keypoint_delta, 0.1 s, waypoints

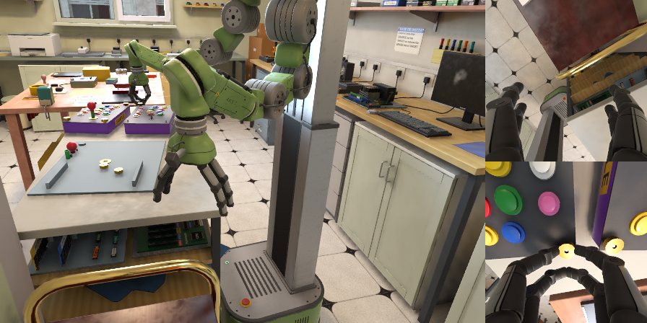R -498 422 1641, 0 99 13, -100 0 -2, 17, tips 18 -15 145, 18 18 145, -18 5 141, -18 -4 141. L -91 356 593, 0 100 0, -95 0 31, 126, tips 18 74 147, 18 -74 147, -18 -74 147, -18 74 147. Base. Camera 494, 1 41 91, 100 -3 0

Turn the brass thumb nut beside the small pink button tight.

R498498501497500492528500507t501540471i500444452m500460464r500541463 L500500501499499500499500500 B500499500
